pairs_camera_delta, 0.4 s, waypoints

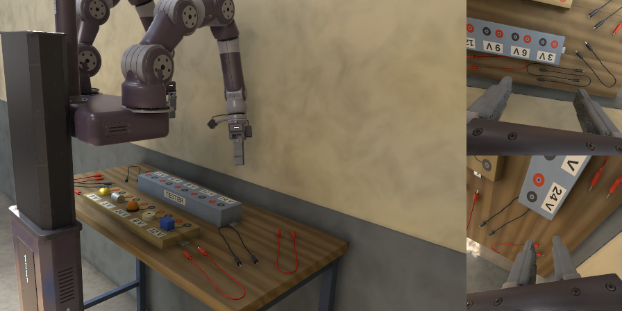R 20 20 1284, 5 100 -3, 10 3 99, 27. L -267 -162 1498, -5 97 25, -71 -21 67, 94. Base. Camera 1348, 5 -97 -25

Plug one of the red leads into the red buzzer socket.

R: position x=-59 y=+75 z=+115 rotation rx=+4.1 ry=+24.8 rz=-11.8 | L: position x=+0 y=+0 z=+0 rotation rx=-0.1 ry=+0.0 rz=-0.1
